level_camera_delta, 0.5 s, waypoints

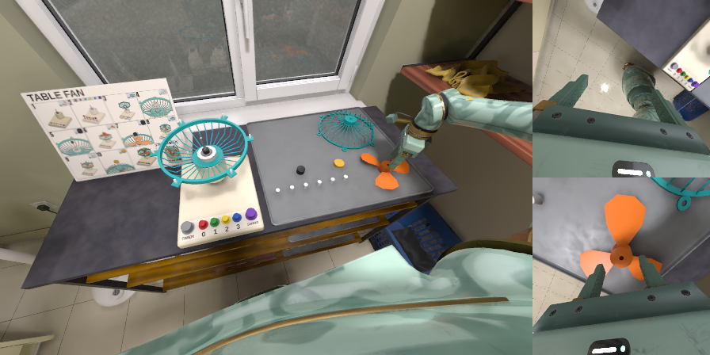R 460 485 422, 0 100 0, 48 0 88, 60. L -468 170 13, 1 100 0, 82 0 57, 110. Base. Head -18 55. Camera 556, 0 82 58, 100 0 0

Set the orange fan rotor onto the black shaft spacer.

R497534501 L500500500 B500500500
